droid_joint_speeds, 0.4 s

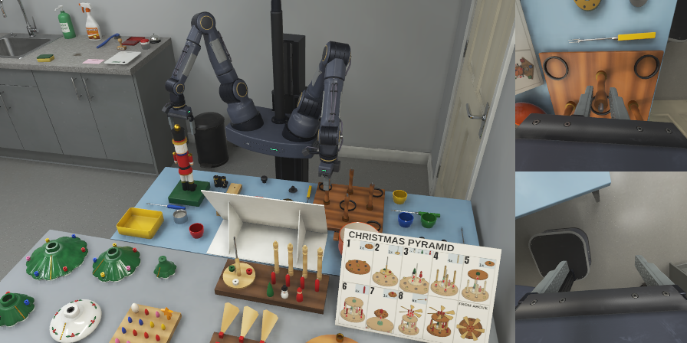R joints 10 2 -23 127 -24 42 -17, 271 -379 891, 0 0 -100, 0 -100 0, 110. L joints 17 22 -11 106 -20 45 81, 398 397 866, 0 0 -100, -100 -9 0, 26. Torso joints 477. Base. Camera 1704 822 1902, -71 -40 -58, -45 89 -6

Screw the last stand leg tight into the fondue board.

[0.00, 0.00, 0.00, 0.00, 0.00, 0.00, 0.00, 0.00, -0.39, 0.06, -0.49, -0.01, 0.29, -0.03, 1.88, 0.77, 0.000, 0.000, 0.000, 0.000]
